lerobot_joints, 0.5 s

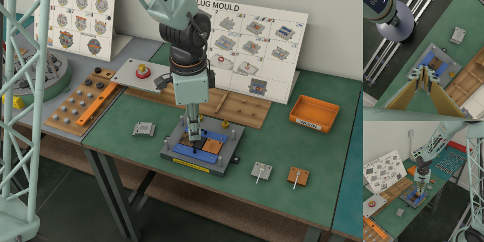R joints 13 22 131 1 27 46, 557 -123 907, 0 1 -100, 86 50 0, 3. Torso joints 34. Base. Camera -55 -458 1672, 60 36 -72, 44 -90 -9
{"j1.pos": 13.4, "j2.pos": 22.5, "j3.pos": 130.8, "j4.pos": 0.9, "j5.pos": 26.8, "j6.pos": 45.6, "grip.pos": 2, "t1.pos": 34.5, "forward.pos": 0.0, "left.pos": 0.0, "turn_left.pos": 0.0}

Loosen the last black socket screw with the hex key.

{"j1.pos": 12.8, "j2.pos": 22.5, "j3.pos": 130.8, "j4.pos": 0.1, "j5.pos": 26.6, "j6.pos": -1.7, "grip.pos": 0, "t1.pos": 34.5, "forward.pos": 0.0, "left.pos": -0.2, "turn_left.pos": 0.0}
